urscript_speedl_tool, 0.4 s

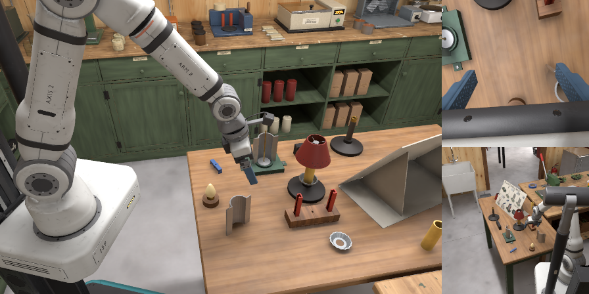R 76 567 670, 32 94 10, 6 9 -99, 103. Base. Camera 735, -1 60 80, 100 1 0

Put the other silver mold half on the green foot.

speedl(in_tool([-0.072, 0.131, 0.008, -0.30, -0.44, 1.33]), a=5)
rq_move(15)
set_base([0.000, 0.000, 0.000])
